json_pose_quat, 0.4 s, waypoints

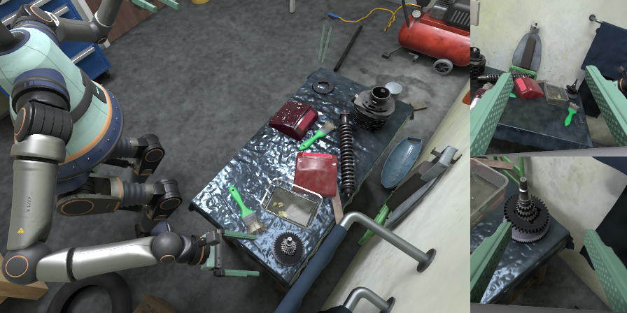R 357 -632 146, 74 -32 -59, -39 -92 1, 80. L 442 82 443, 41 -91 -7, -83 -40 39, 80. Camera 330 -799 905, 13 52 -85, 90 -42 -12
{"right": {"position": [0.357, -0.632, 0.146], "rotation": [0.093, 0.873, -0.178, 0.444], "gripper": 0.080}, "left": {"position": [0.442, 0.082, 0.443], "rotation": [0.476, 0.681, -0.267, 0.489], "gripper": 0.080}}

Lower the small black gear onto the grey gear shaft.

{"right": {"position": [0.364, -0.637, 0.140], "rotation": [0.094, 0.872, -0.181, 0.446], "gripper": 0.042}}
